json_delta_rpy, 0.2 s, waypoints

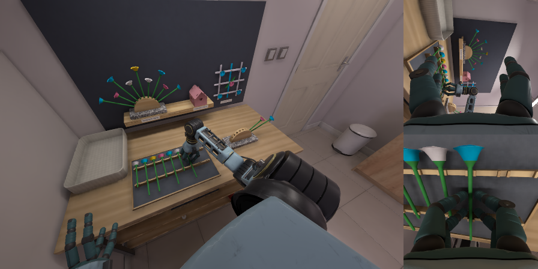R 469 -347 40, 7 16 -99, -40 -90 -17, 11, tips 18 -13 131, 19 14 131, -19 14 131, -19 -14 131. L 397 70 197, 89 -46 6, -2 8 100, 112, tips 19 66 131, 19 -66 131, -19 -66 131, -19 66 131. Base. Head -47 43. Camera 108 -61 652, 50 -53 -69, -73 -68 0

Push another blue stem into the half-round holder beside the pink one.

{"right": {"position": {"x": -0.6, "y": 0.0, "z": -0.8}, "grip": 0.02, "thumb": {"thumb_x": 0.0, "thumb_y": 5.0, "thumb_z": 0.0}, "index": {"index_x": 0.0, "index_y": -5.0, "index_z": 0.0}, "middle": {"middle_x": 0.0, "middle_y": -5.0, "middle_z": 0.0}, "ring": {"ring_x": 0.0, "ring_y": 5.0, "ring_z": 0.0}}, "left": {"position": {"x": 0.0, "y": -0.2, "z": 0.0}}, "base": {"forward": -0.1, "left": -0.2, "turn_left": 0.0}, "head": {"pan": 0.1, "tilt": 0.0}}
